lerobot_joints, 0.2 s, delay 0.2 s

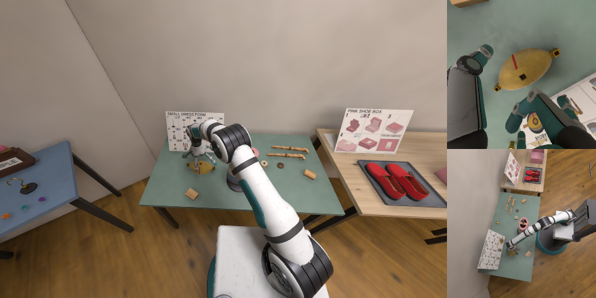R joints -34 59 68 0 54 38, 610 376 103, -1 -1 -100, 100 -7 -1, 158, tips 0 -84 147, -20 7 93, 49 68 147, -69 95 129, -112 -36 129. Torso joints 674. Base. Camera 21 193 897, 65 3 -76, 5 -100 0
{"j1.pos": -34.3, "j2.pos": 58.8, "j3.pos": 68.4, "j4.pos": 0.0, "j5.pos": 53.6, "j6.pos": 38.5, "grip.pos": 100, "thumb_x.pos": 0.0, "thumb_y.pos": -84.0, "thumb_z.pos": 146.9, "index_x.pos": -19.9, "index_y.pos": 6.8, "index_z.pos": 92.9, "middle_x.pos": 49.0, "middle_y.pos": 68.2, "middle_z.pos": 147.2, "ring_x.pos": -68.9, "ring_y.pos": 94.9, "ring_z.pos": 129.2, "little_x.pos": -111.9, "little_y.pos": -36.3, "little_z.pos": 129.0, "t1.pos": 673.7, "forward.pos": 0.0, "left.pos": 0.0, "turn_left.pos": 0.0}

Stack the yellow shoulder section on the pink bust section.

{"j1.pos": -34.6, "j2.pos": 59.7, "j3.pos": 68.7, "j4.pos": 0.3, "j5.pos": 51.5, "j6.pos": 40.1, "grip.pos": 100, "thumb_x.pos": 0.0, "thumb_y.pos": -83.8, "thumb_z.pos": 146.2, "index_x.pos": -19.3, "index_y.pos": 6.5, "index_z.pos": 93.6, "middle_x.pos": 49.0, "middle_y.pos": 68.3, "middle_z.pos": 147.2, "ring_x.pos": -68.6, "ring_y.pos": 95.0, "ring_z.pos": 129.7, "little_x.pos": -111.9, "little_y.pos": -36.5, "little_z.pos": 129.6, "t1.pos": 673.7, "forward.pos": 0.0, "left.pos": 0.0, "turn_left.pos": 0.0}
